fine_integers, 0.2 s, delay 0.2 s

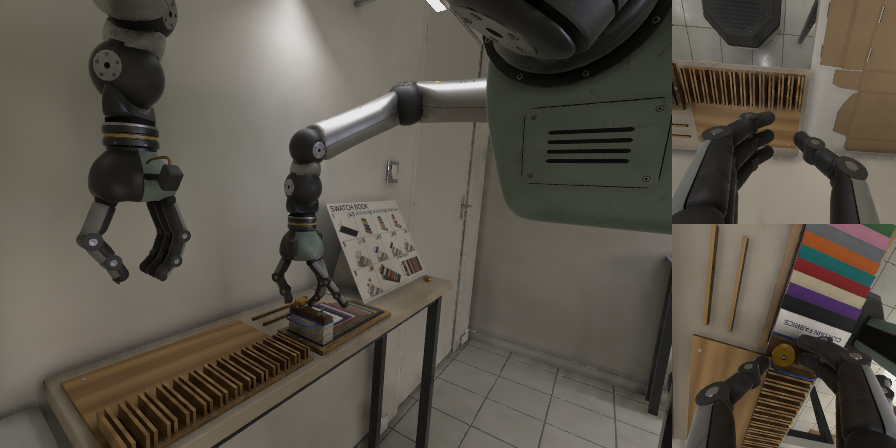R 512 13 908, -1 0 -100, -91 -41 1, 32, tips 0 -26 145, 23 24 147, 0 24 147, -23 102 130. L 485 334 1040, -1 0 -100, -1 100 0, 21, tips 0 20 144, 23 -19 147, 0 -19 147, -23 -18 146. Base. Camera 28 496 1166, 63 -77 -14, -77 -64 5
51173,1318,90807,26369,-17067,-137,3239,0,-2583,14497,2303,2417,14705,0,2426,14668,-2303,10185,12976,48462,33412,104013,197,-31339,62,2142,0,2016,14436,2303,-1922,14658,0,-1896,14665,-2303,-1846,14622,0,0,0

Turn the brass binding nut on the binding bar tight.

50931,1233,90835,29116,-11900,-233,3136,0,-2603,14506,2303,2394,14713,0,2383,14664,-2303,10211,12947,48442,33412,104021,197,-31342,61,2158,0,2025,14431,2303,-1929,14653,0,-1903,14660,-2303,-1807,14615,1,5,2
